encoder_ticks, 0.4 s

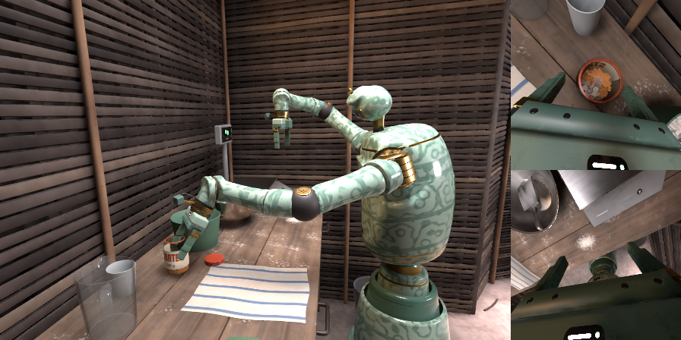R joints 146 32 -107 87 -97 123 -155, 501 -173 325, 0 0 -100, -26 -97 0, 110. L joints 85 37 -63 58 68 -90 -98, 735 425 74, 46 34 -82, 60 -80 0, 106. Torso joints 231. Camera 294 1183 463, 24 -95 -18, -97 -24 -4
3705,2408,826,3038,944,3444,284,110,3020,2470,1336,2710,2818,1024,930,106,231

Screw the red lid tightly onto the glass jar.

3705,2408,826,3038,944,3444,284,110,3016,2453,1333,2662,2797,1070,897,106,231
